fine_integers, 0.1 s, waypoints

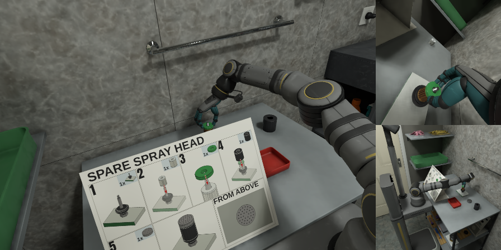R 633 38 113, 0 0 -100, 28 96 0, 32, tips 13 18 104, 18 62 105, 4 63 105. Base. Camera 9 337 575, 79 -28 -55, -39 -91 -10
63280,3822,11350,-4458,-31082,72,3179,1257,1808,10405,1764,6241,10525,370,6252,10500,0,0,0

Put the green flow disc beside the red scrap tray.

63234,3812,12756,-4446,-31151,-61,1742,1562,4794,9314,1682,4168,9907,367,5191,10169,45,-54,5
